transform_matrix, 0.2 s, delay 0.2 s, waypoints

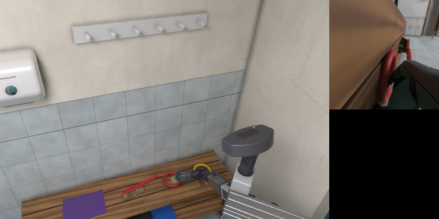R 410 611 11, 48 64 -60, -80 60 0, 15, tips 14 23 122, 15 72 123, 7 36 87, -9 31 78, -18 32 71. Camera -967 182 1750, 73 30 -61, 41 -91 3
matrix: -0.366 -0.796 0.482 0.410 -0.480 0.605 0.635 0.611 -0.797 0.001 -0.604 0.011; gripper: 0.015; thumb: 0.014 0.023 0.122; index: 0.015 0.072 0.123; middle: 0.007 0.036 0.087; ring: -0.009 0.031 0.078; little: -0.018 0.032 0.071

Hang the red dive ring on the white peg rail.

matrix: -0.367 -0.797 0.480 0.410 -0.480 0.604 0.636 0.612 -0.797 0.003 -0.605 0.010; gripper: 0.008; thumb: 0.015 0.031 0.122; index: 0.015 0.068 0.123; little: -0.017 0.032 0.070
